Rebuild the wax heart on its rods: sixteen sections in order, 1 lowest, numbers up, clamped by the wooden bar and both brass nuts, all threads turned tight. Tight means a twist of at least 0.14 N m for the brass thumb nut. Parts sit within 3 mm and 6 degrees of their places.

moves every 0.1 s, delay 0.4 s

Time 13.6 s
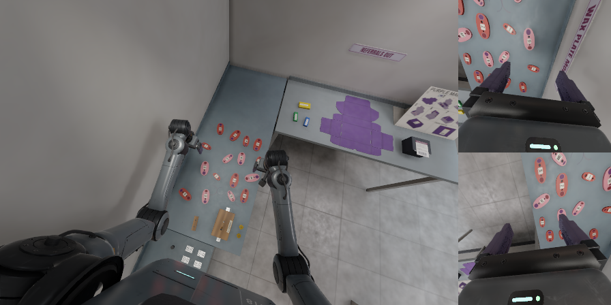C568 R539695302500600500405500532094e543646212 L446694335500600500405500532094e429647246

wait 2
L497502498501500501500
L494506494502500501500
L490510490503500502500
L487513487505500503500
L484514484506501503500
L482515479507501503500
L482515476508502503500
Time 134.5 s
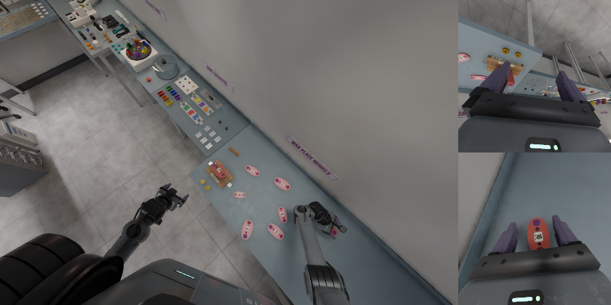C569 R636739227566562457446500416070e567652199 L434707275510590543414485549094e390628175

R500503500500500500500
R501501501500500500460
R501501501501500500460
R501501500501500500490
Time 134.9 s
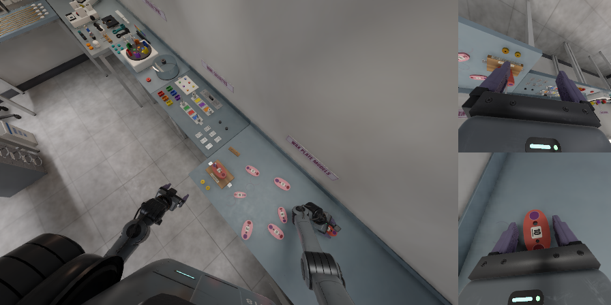C569 R636748227566561457446500416070e566651208 L434707276510590543414485549094e390628175

R501501500500500500490
R501501500500500500490
hold
R500501500
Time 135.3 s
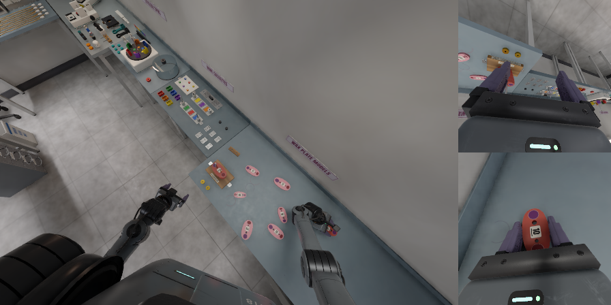C569 R636748227566561457446500416053e566650209 L434708275510590543414485549094e390628175

hold
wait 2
R500491500
R501480500
R501470498
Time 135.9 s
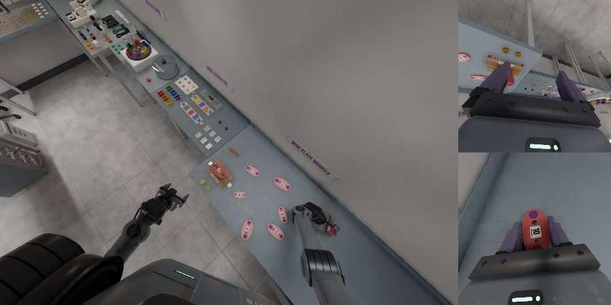C569 R636748227566561457445500416053e566650209 L434707275510590543414485549094e390628175

R501465499
R499470500
R499479500
R500489500
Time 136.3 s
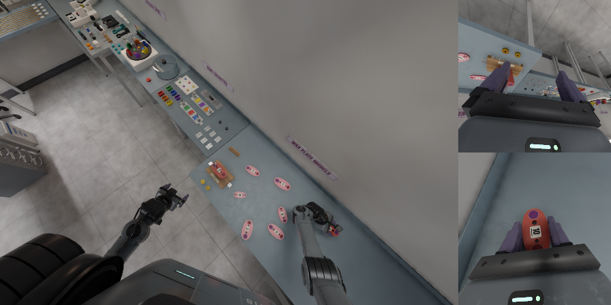C569 R636742227566562457446500416053e566652204 L434707275510590543414485549094e390628175

R500497500500500500500
R500500500
hold
hold
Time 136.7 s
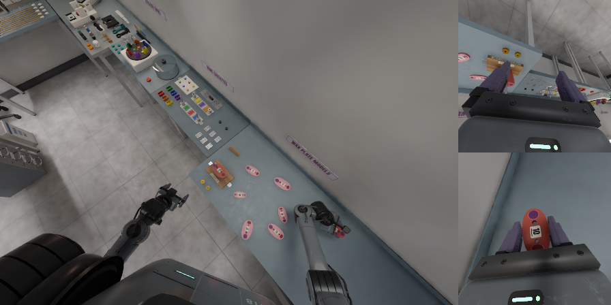C569 R636731227566562457446500416053e568652195 L434707275510590543414485549094e390628175

B499500504
B497499511
B495497519
B493496527
B491496535
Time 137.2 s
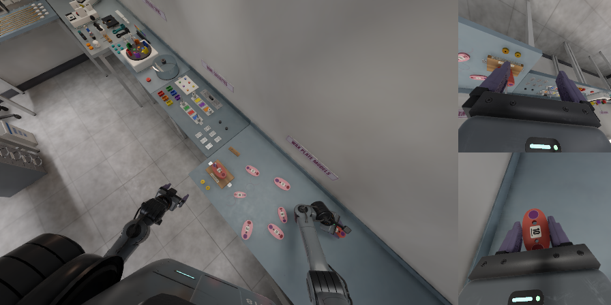C569 R636731227566562457446500416053e569652194 L434707275510590543414485549094e390628175

B490495542
B488494548
B486493554
B485492560
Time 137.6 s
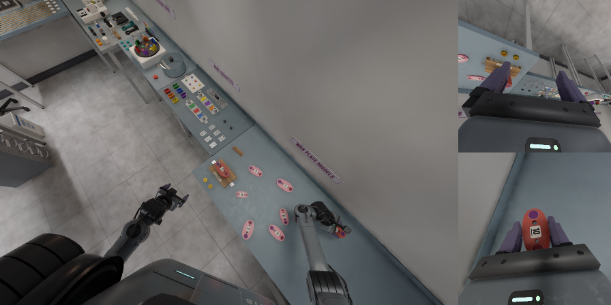C570 R634728223567562458446500416053e566650189 L431705269509590543414485548094e388626169

B484491565
B482491569
B481491573
B481490577
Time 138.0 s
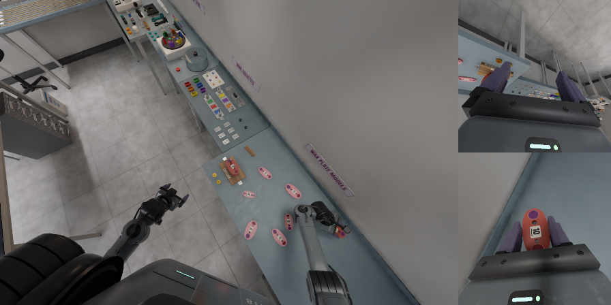C568 R639725234567562459447500415053e572647200 L436702278509590543413485547094e394622177

B481489579
B480489581
B479489582
B479489582
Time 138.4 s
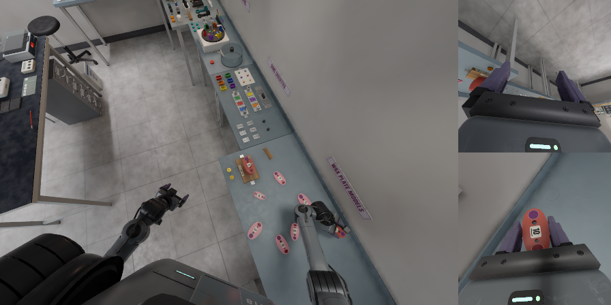C568 R639725235568562460449500414053e572647200 L435702276508590544413486546094e395622175

B480489581
B481489580
B481489578
B481490575
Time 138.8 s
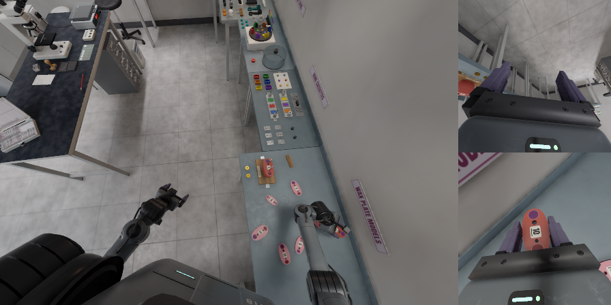C569 R637726236568562460449500414053e571648201 L433703276508590544412486546094e393623175

B482491572
B483491567
B484492562
B486493557
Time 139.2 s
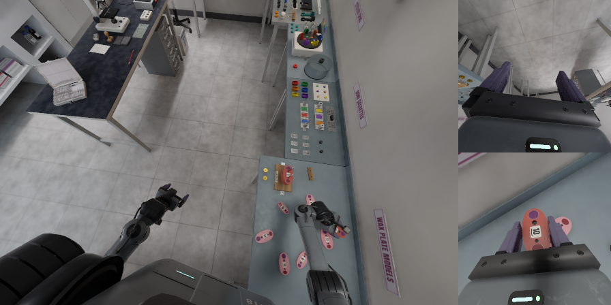C569 R637726234568562460449500414053e571648198 L433703274508590544412486546094e393623172

B488493551
B489494544
B490495537
B492497530
